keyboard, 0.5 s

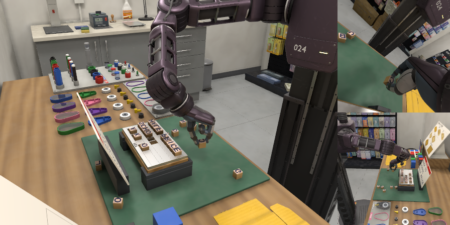R 91 404 613, 8 99 -8, 97 -6 24, 7, tips 13 26 104, 13 53 105, 5 37 53, -8 35 48, -18 34 43. Base. Camera 491, 0 46 89, 100 0 0

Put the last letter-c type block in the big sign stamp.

> a29 r30 w6 i4 e33 l4 x7
